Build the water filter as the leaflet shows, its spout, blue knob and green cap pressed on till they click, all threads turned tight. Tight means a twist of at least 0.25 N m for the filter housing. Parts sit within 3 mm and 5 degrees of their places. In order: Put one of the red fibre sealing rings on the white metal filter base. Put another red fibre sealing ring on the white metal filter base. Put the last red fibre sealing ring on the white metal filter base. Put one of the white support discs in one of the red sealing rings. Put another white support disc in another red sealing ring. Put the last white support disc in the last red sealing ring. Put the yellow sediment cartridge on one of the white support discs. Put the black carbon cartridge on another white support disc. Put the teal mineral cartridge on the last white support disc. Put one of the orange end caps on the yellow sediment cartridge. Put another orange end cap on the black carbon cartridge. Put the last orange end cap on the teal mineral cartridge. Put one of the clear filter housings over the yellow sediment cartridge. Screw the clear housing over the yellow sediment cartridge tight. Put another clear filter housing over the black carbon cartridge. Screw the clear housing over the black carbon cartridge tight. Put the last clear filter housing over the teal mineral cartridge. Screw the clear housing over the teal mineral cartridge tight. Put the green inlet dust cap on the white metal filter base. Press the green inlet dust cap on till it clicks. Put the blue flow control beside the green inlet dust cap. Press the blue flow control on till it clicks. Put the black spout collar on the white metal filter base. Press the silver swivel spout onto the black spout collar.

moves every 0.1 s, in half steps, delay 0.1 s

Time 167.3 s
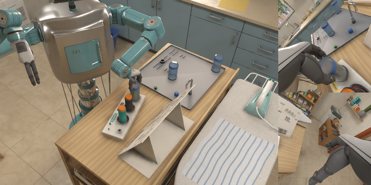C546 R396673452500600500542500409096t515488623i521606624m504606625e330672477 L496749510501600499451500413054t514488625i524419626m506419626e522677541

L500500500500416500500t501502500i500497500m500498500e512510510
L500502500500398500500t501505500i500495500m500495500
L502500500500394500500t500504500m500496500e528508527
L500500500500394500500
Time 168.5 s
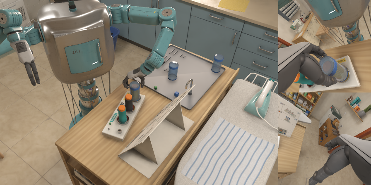C546 R396673452500600500542500409096t515488623i521606624m504606625e330673477 L496749510500600502600499507065t515493625i524413626m507413626e541680569

Re500502500 L500500500498400500500e514476570
L498500500498414502500
L498498500500428502500
L500500500502436502500
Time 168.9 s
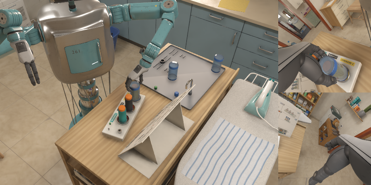C546 R395673452500600500542500409096t515488623i521606624m504606625e330673477 L496749510499600501574500568065t515493625i524413626m507413626e544676584

L498500500500438500500e501496516
L498500500500436500500e507530518
Re498498502 L500500500500434500500e509546516
Re498496502 L502500498500430500500e508550503
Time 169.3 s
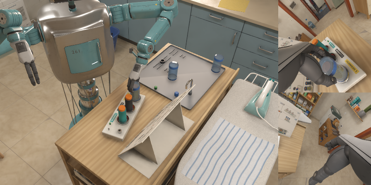C546 R396673452500600500542500409096t515488623i521606624m504606625e330673477 L496749511499600502536499593065t515493625i524413626m507413626e545675588

L502500498500414500500
L502498498498400500500
L500498498498394500500
L499500496498392500500
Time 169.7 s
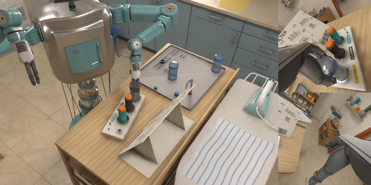C546 R396673452500600500542500409096t515488623i521606624m504606625e330672477 L496749511498600500474499597065t515493625i524413626m507413626e545683584

L498500498500392498500e463504381
L500500500500394498500e452500386
L500500500502394498500e448486397
L500502500502406498500e445466413
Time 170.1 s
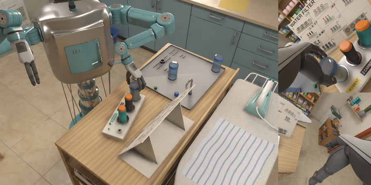C546 R395673452500600500542500409096t515488623i521606624m504606625e330672477 L496749510498600498414500551065t515493625i524413626m507413626e538684562

L500500500500444498500
L500500500500480498500
L500500502
hold
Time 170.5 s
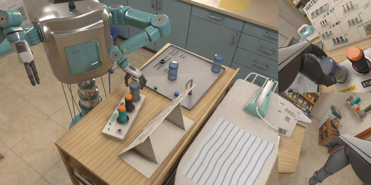C546 R395673452500600500542500409096t515488623i521606624m504606625e330672477 L496749510500600498402500519065t515493625i524413626m507413626e531680550

Lt500499500i499501500m500501500
L500502500500502500500t500494500i499506500m500507500
L500502500500506500500t500489500i500511500m500512500
L502502500500510500500t500489500i500511500
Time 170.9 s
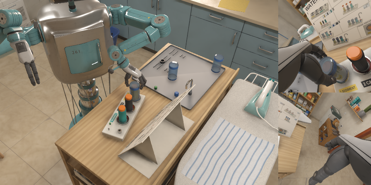C546 R395673452500600500542500409096t515488623i521606624m504606625e330672477 L496749510500600498402500520058t515490625i524417626m506417626e531680550

L500500500500514500500t500497500i500501500m500501500
L500502500500540500500t501487498i499503499m500504498
L500502500502576500500t501478496i499507499m500508497e531484554
L502500500500598500500t501477496i499510499m500510497
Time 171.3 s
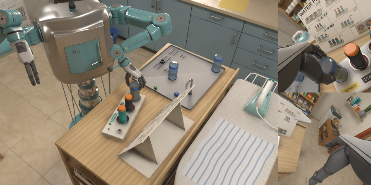C546 R395673452500600500542500409096t515488623i521606624m504606625e330672477 L496749510499600498409500541052t515487624i524420625m506420625e533680553

L502500498500604502500t501475495i499513498m500513497
L502500498500604500500e545496612
L502498498500604500500
L500498500500602500500e519494595
